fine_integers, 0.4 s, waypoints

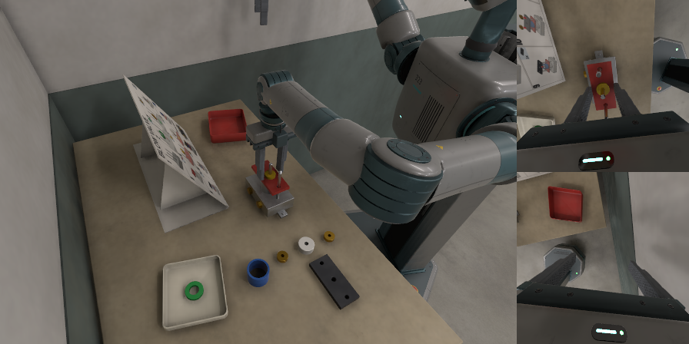R 522 -501 346, 0 0 -100, 0 -100 0, 128. L 574 64 109, 0 0 -100, -94 -34 0, 52. Base. Camera 705 638 694, -12 -70 -71, -99 15 2
52179,-50082,34624,-31398,-5,29,12800,57382,6359,10859,-25696,18018,57,5195,0,0,0

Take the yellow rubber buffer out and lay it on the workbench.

52162,-50094,34627,-31391,-3,28,12800,57376,6430,10423,-25711,18017,21,5195,-2,-16,0
